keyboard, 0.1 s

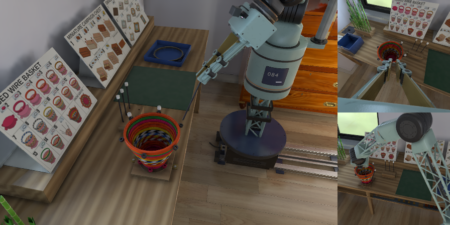R 118 472 724, -62 78 -12, -7 9 99, 13. Base. Camera 859, 0 66 75, 100 0 0

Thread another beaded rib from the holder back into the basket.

> a1 f2 x13
